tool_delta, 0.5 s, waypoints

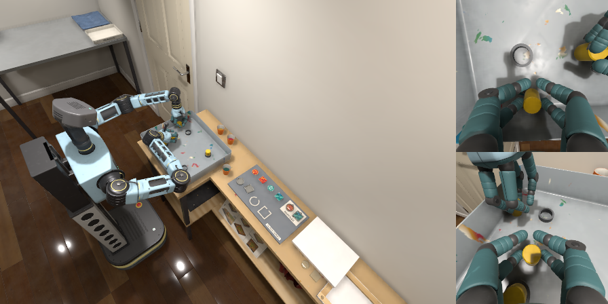R -257 1122 967, 40 62 67, 86 -1 -51, 7, tips 19 -14 128, 19 9 127, -19 20 131, -19 -21 130. L -225 1130 1070, 10 98 -14, -81 0 -59, 6, tips 19 13 128, 19 -9 127, -19 -20 131, -19 21 131. Base. Camera 1174, 6 79 60, 100 -8 0

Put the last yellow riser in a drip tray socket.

R514511478503500498497t500501500i500498499m500486495r500513496 L508498477501500494499t500500500i500501500m500513495r500487496 B500500500
